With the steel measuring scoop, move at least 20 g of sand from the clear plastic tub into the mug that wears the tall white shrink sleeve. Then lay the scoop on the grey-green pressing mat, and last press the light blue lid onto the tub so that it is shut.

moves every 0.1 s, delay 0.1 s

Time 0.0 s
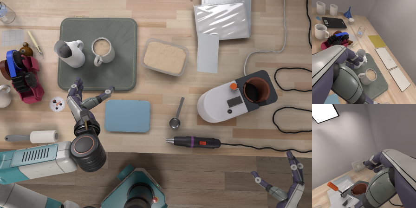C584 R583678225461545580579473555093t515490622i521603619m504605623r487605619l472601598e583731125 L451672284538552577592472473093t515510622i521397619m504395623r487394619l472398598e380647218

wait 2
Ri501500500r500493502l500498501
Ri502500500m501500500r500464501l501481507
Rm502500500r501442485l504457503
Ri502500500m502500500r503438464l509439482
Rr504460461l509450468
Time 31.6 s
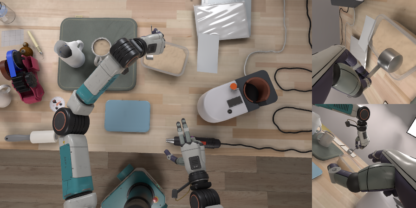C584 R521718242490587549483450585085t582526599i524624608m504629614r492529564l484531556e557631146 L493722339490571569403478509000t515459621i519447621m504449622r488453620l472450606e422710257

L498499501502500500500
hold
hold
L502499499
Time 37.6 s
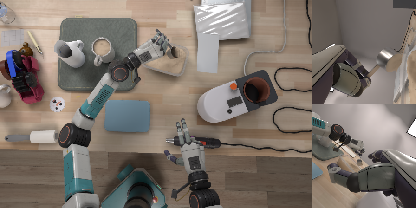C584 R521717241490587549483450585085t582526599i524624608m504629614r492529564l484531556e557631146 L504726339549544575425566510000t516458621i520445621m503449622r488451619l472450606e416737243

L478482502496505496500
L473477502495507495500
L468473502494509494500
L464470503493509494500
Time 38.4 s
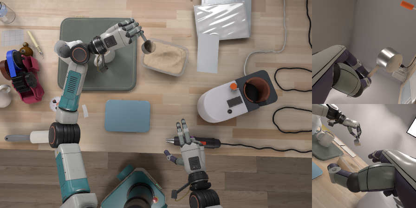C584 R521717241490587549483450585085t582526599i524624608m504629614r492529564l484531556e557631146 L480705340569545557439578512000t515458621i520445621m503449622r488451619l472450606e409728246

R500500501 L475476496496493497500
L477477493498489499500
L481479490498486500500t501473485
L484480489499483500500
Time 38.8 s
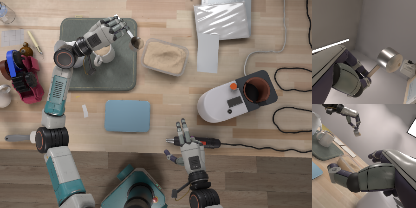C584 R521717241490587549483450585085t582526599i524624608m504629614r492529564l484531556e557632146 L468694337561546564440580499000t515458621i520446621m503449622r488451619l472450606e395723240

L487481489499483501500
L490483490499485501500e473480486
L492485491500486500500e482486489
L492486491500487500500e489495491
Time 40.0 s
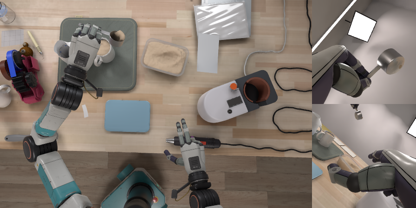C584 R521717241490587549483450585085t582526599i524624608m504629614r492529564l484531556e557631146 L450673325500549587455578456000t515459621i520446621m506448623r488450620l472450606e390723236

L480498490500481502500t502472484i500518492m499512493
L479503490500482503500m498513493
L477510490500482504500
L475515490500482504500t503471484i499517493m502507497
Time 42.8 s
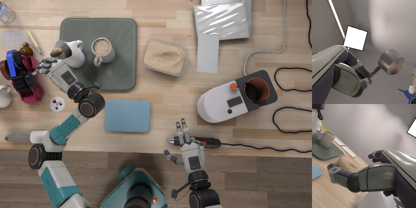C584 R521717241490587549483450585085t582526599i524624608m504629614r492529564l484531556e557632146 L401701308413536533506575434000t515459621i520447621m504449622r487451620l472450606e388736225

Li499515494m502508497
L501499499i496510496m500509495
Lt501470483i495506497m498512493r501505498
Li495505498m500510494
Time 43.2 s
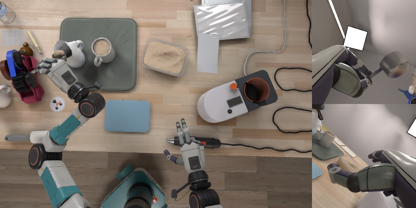C584 R521717241490587549483450585085t582526599i524624608m504629614r492529564l484531556e557632146 L401701308413536533505575434000t515460622i524448620m503449623r487449620l472450606e388736225

Li498513495m502508496
Li498516493m501509495r500502499
hold
Li496512495
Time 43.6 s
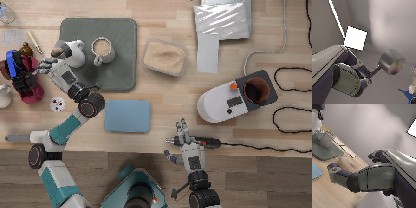C584 R521717241490587549483450585085t582526599i524624608m504629614r492529564l484531556e557631146 L401701308413536533505575434000t516460622i526448620m503449622r487450620l472450606e388736225

Li494505498m502508496r501505498
Li495506498m502508496
Li497514494m502509495r501504499
Lt502473485i498520492m501511494r501502499
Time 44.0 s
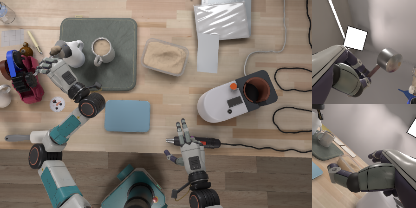C584 R522717241490587549483450585085t582526599i524624608m504629614r492529564l484531556e557631146 L401701308413536533505575434000t515458621i522444621m504448623r487452619l472450606e388736225

hold
R500499499 L499499499t502473485i499520491m499512493r501503499
Lt502471484m497513493r501502499
L502500501i500516493m497513492
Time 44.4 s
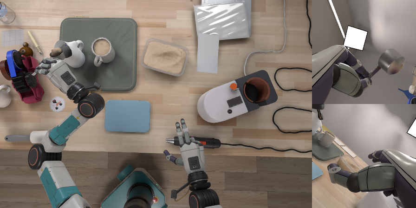C584 R521717241490587549483450585085t582526599i524624608m504629614r492529564l484531556e557631146 L400701308413536533506575434000t516460622i521447620m508449622r487451620l472450606e388736225

Lt502470483i498513495m498513493r501504498
Lm499511494
Li499515493m501509495r500503499
Li498514494m502507497
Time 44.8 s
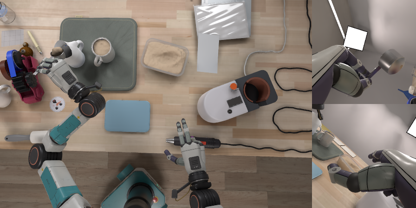C584 R522717241490587549483450585085t582526599i524624608m504629614r492529564l484531556e557631146 L401701308413536533505575434000t516459622i521447621m504449622r487452619l472450606e388736225

Li499516493m501509495
Li501520491m500511494
hold
Li500518492
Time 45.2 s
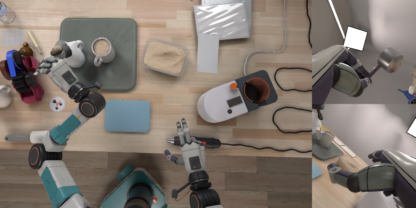C584 R522717241490587549483450585085t582526599i524624608m504629614r492529564l484531556e557631146 L401701308413536533505575434000t517459622i522447621m506449622r487452619l472450606e389736225

Li498514494m499512493
hold
Lt500471483i499516493m499511494
Li502521491m502507497
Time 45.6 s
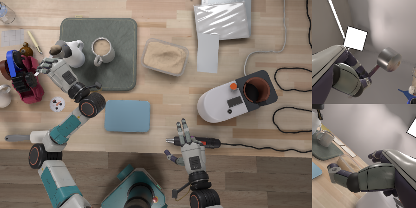C584 R522717241490587549483450585085t582526599i524624608m504629614r492529564l484531556e557631146 L401701308413536533505575434000t515459621i517446620m502450622r487453619l472450606e389736225

Li501520491m502505497
Li498514494m501507496
Lm501509495
hold
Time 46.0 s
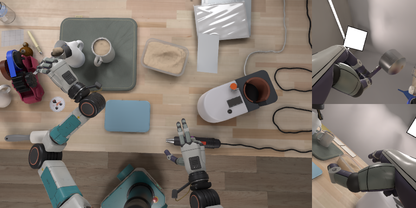C584 R522717241490587549483450585085t582526599i524624608m504629614r492529564l484531556e557631146 L401701308413536533505575434000t516459622i524447621m504449622r487451620l472450606e388736225

Li496511496r501504498
Li496510496m500510494
hold
R499500500 L499499499t500471484i498516494m499511494
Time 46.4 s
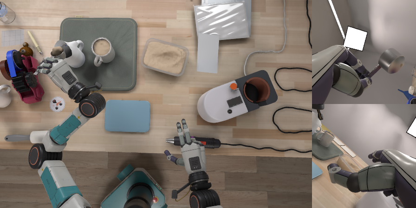C584 R522717241490587549483450585085t582526599i524624608m504629614r492529564l484531556e557631145 L401701308413536534505575434000t517459621i522446621m507449622r487452619l472450606e389736225

L498500499
Li497514494m498512493
Lt500470483i496509497m498512494
hold
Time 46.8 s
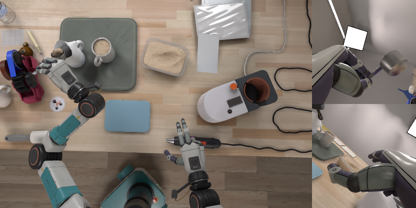C584 R521717241490587549483450585085t582526599i524624608m504629614r492529564l484531556e557632146 L401701308413536533506575434000t516460622i522448620m507449622r487451619l472450606e388736225

Li499515494
L501499500i499514494m498513493
R500499499 Lt501469482i498512495m497513492
Li496505498m498511494r502505498
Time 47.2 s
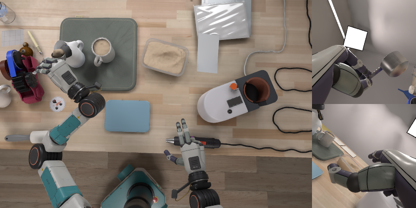C584 R521717241490587549483450585085t582526599i524624608m504629614r492529564l484531556e557632146 L401701308413536533505575434000t516461622i525450620m505450622r487451620l472450606e388736225

Lt502468482m500507496
Li497509497m500508496r501504498
Li498513494m499510494
L500499499i498515494m500508496r500502499
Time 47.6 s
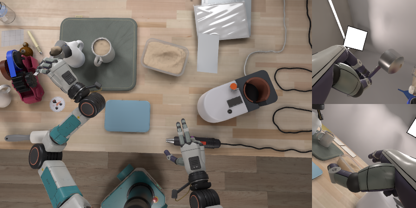C584 R522717241490587549483450585085t582526599i524624608m504629614r492529564l484531556e557631146 L401701308413536533505575434000t516460622i523446621m505449622r488452619l472450606e389736225

Lm500509495
Li496512495
Li496510496m501507496r501504498
Lm499510494r501505498
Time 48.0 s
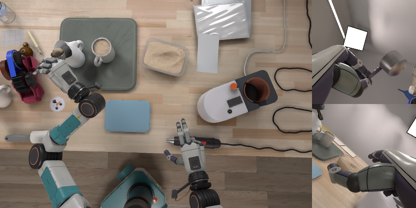C584 R522717241490587549483450585085t582526599i524624608m504629614r492529564l484531556e557631146 L401701308413536533505575434000t516460622i522447620m506449622r487451619l472450606e389736225

Li498513494m499511493r501504498
Li498514494m500509495
Li498515494m501505498r501503499
Li499517493m502504499r501501500
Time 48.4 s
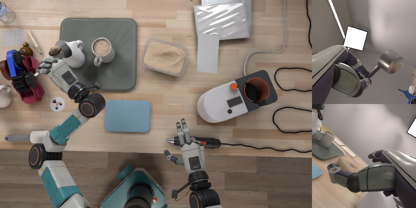C584 R522717241490587549483450585085t582526599i524624608m504629614r492529564l484531556e557631146 L401701308413536533505575434000t515459621i520446621m504449622r488453619l472450606e389736225

Li500518492m501507497
Li501518492m501508496r501503498
Li499515494m500509495r501506497
hold
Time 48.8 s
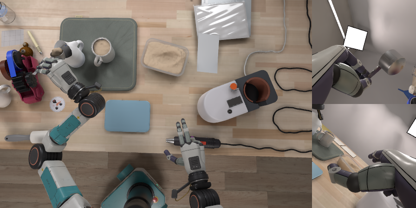C584 R521717241490587549483450585085t582526599i524624608m504629614r492529564l484531556e557631146 L400701307413536533506575434000t515459621i521447621m504449623r488451619l472450606e388736225

R501500500 Lr500504498
Lm501506497
L500499499
hold
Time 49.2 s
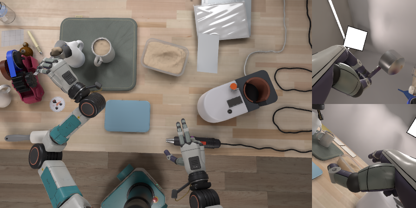C584 R521717241490587549483450585085t582526599i524624608m504629614r492529564l484531556e557631146 L401701308413536533505575434000t515459621i521447621m503449622r487451619l472450606e389736225

hold
hold
L498500499
hold
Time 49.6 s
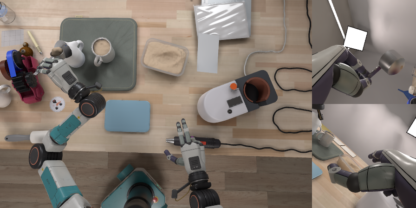C584 R522717241490587549483450585085t582526599i524624608m504629614r492529564l484531556e557631146 L401701308413536533505575434000t515459621i521447621m503449622r487451619l472450606e389736225

L499499500499500501500e497496501
L500499502498500503500
L500499503496501506500
L500499504493501509500
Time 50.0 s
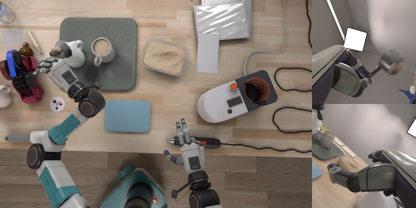C584 R521717241490587549483450585085t582526599i524624608m504629614r492529564l484531556e557631146 L401701309411532533501573431000t515459621i521447621m503449622r487451619l472450606e387735225

L499498505491501511500
L500498507490502513500
L500499507489502514500e491488499
L500498507489502514500e491487499
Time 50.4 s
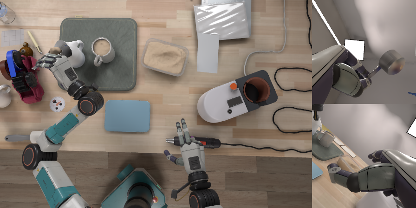C584 R521717241490587549483450585085t582526599i524624608m504629614r492529564l484531556e557631146 L400700311407520530487560421000t515459621i521447621m503449622r487451619l472450606e384731225

L500498507489503513500e492487500
L501499507489503513500r501503499
R500499499 L503499507489502514500
L505499508490502515500
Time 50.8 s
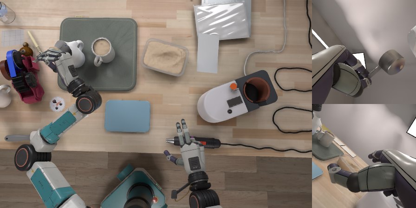C584 R521717241490587549483450585085t582526599i524624608m504629614r492529564l484531556e557631145 L401699315405505532473542413000t515459621i521447621m503449622r487451619l472450606e381725225

L505500508490502514500
L504500507490502514500
R499499499 L506501507489503514500
L507501508489503514500
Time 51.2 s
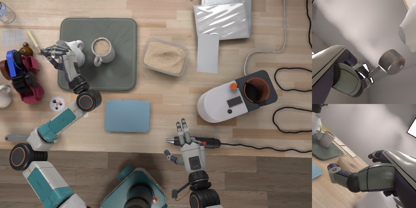C584 R521717241490587549483450585085t582526599i524624608m504629614r492529564l484531556e557632146 L404699319407490535463520409000t515459621i521447621m503449622r487451619l472450606e379721226

L507502508490502514500e497486504
L508503508490502514500
L508503508489503514500
L508503507489503514500
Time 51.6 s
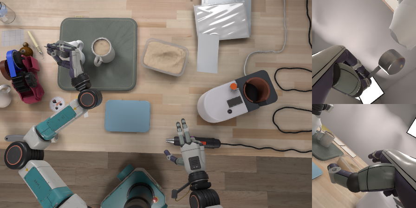C584 R521717241490587549483450585085t582526599i524624608m504629614r492529564l484531556e557631146 L407700322411478540459500409000t515459621i521447621m503449622r487451619l472450606e379717228

L507503507490502514500
L507504507491502513500
L507503506491502512500
L507503505491502512500
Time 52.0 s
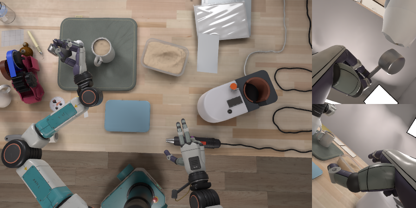C584 R521717241490587549483450585085t582526599i524624608m504629614r492529564l484531556e557631146 L410701326418467547458477412000t515459621i521447621m503449622r488451619l472450606e379713229

L506503505492502511500t501470482m502507496
L505504505492502511500
L506504505491502511500
L506503505492502511500m501509496
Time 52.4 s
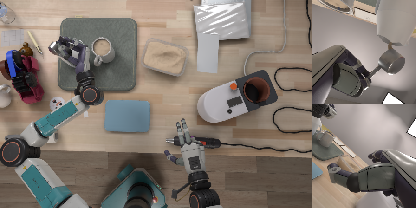C584 R521717241490587549483450585085t582526599i524624608m504629614r492529564l484531556e557631146 L413703328426460554461459417000t515459621i521447621m504449622r488451619l472450606e379710231

L505503504492502511500e500491503
L505505504492502511500
L505505504492502511500
L505505504492502511500
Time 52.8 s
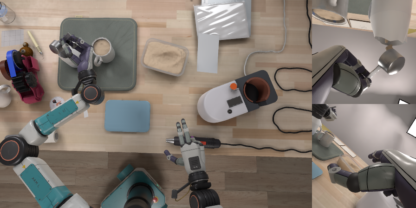C584 R521717241490587549483450585085t582526599i524624608m504629614r492529564l484531556e557631146 L416705331435455562467443425000t515459621i521447621m505449623r488451619l472450606e379706232

L504504503492502510500
L502504502493501508500
L502503502495501506500
L504502502497501504500
